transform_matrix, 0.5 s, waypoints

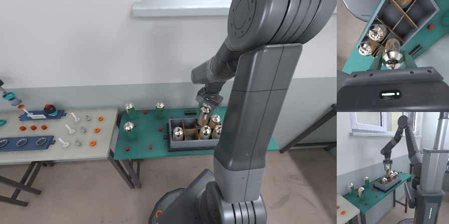R 351 310 182, 0 0 -100, -13 99 0, 55. Base. Camera -118 61 745, 43 50 -75, 76 -65 0
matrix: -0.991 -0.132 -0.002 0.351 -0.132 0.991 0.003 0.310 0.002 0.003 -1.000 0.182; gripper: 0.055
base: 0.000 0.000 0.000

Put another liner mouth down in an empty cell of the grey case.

matrix: -0.991 -0.132 -0.002 0.351 -0.132 0.991 0.004 0.310 0.001 0.004 -1.000 0.140; gripper: 0.049
